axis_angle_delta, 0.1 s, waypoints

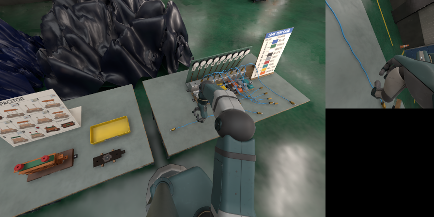R 289 468 868, -40 13 -91, 11 -98 -18, 10, tips 17 29 107, 18 64 108, 6 43 75. Base. Head 70 60. Camera -37 236 1565, 17 47 -87, 94 -34 0

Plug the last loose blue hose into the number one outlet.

position: -0.8 -1.0 -1.6; rotation: -0.94 0.17 -0.29 5.0; gripper: 1.0; thumb: 0.0 0.0 0.0; index: 0.0 0.0 0.1; middle: 0.0 0.0 0.0
base: 0.0 0.0 0.0
head: -0.7 -0.2
